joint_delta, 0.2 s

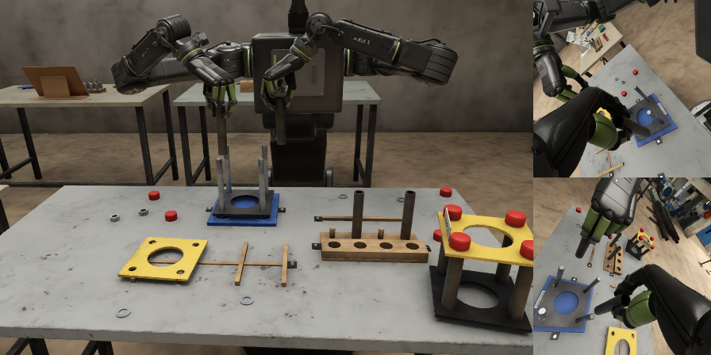R joints 79 62 -53 116 108 -81 -16, 396 -191 1109, 1 1 -100, 32 95 1, 15, tips 15 30 124, 24 60 126, 7 59 125, -10 43 56, -22 42 51. L joints 92 24 -69 120 97 -72 9, 308 -48 1105, 0 1 -100, -2 100 1, 14, tips 14 -30 124, 24 -60 125, 5 -60 125, -10 -43 56, -22 -42 51. Torso joints 432. Base. Camera 1400 13 1359, -92 -9 -39, -8 100 -3

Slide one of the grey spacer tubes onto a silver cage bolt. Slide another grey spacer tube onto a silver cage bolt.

R484527506505513497472485t502521493i498488496m499491496r500500501l501499501 L500426493475499510482486t502481494i498511496m500509495r500500500l501501501 B500500500
